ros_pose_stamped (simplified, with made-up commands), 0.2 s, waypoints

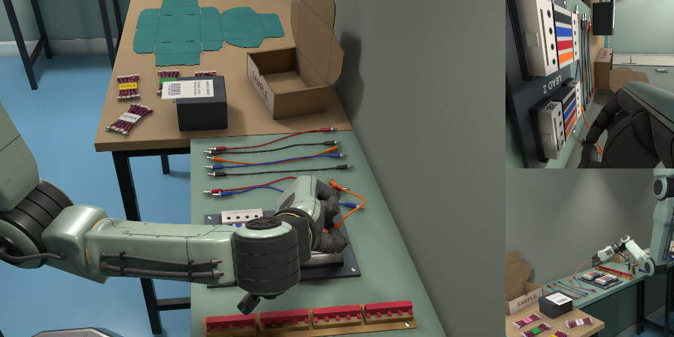R 603 -7 72, 76 22 -61, -21 97 8, 0, tips 23 45 129, 25 66 131, 8 54 76, -14 51 68. Base. Camera 416 -525 633, 8 77 -64, 100 -9 1
pose: {position: {x: 0.6034, y: -0.0070, z: 0.0722}, orientation: {x: -0.078, y: 0.894, z: 0.085, w: 0.433}}
gripper: {position: 0.0000}
thumb: {thumb_x: 0.0225, thumb_y: 0.0447, thumb_z: 0.1291}
index: {index_x: 0.0247, index_y: 0.0656, index_z: 0.1311}
middle: {middle_x: 0.0078, middle_y: 0.0544, middle_z: 0.0758}
ring: {ring_x: -0.0136, ring_y: 0.0513, ring_z: 0.0676}
base: {forward: 0.0000, left: 0.0000, turn_left: 0.000}

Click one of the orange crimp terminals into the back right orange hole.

pose: {position: {x: 0.6067, y: -0.0064, z: 0.0686}, orientation: {x: -0.081, y: 0.871, z: 0.075, w: 0.478}}
thumb: {thumb_x: 0.0226, thumb_y: 0.0527, thumb_z: 0.1259}
index: {index_x: 0.0267, index_y: 0.0556, index_z: 0.1241}
middle: {middle_x: 0.0077, middle_y: 0.0537, middle_z: 0.0764}
ring: {ring_x: -0.0137, ring_y: 0.0512, ring_z: 0.0676}
base: {forward: -0.0002, left: 0.0000, turn_left: 0.000}
